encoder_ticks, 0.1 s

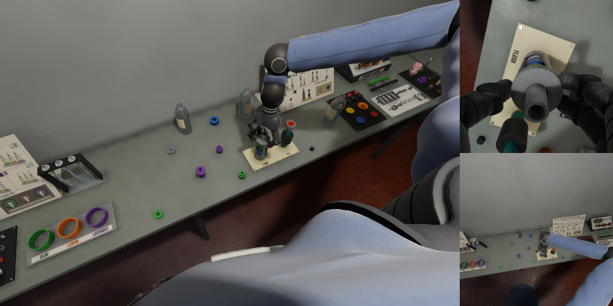R joints 87 59 -111 119 -70 -13 127, 590 -361 147, 0 0 -100, 94 35 0, 48, tips 0 -37 177, 15 33 178, -15 34 178. Torso joints 908. Base. Head -21 57. Camera 123 -35 890, 51 -19 -84, -36 -93 0
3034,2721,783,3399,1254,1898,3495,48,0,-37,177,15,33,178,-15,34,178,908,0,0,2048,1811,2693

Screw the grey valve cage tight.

3030,2721,789,3398,1252,1898,3585,33,0,-15,170,15,18,174,-15,17,174,908,0,0,2048,1813,2693
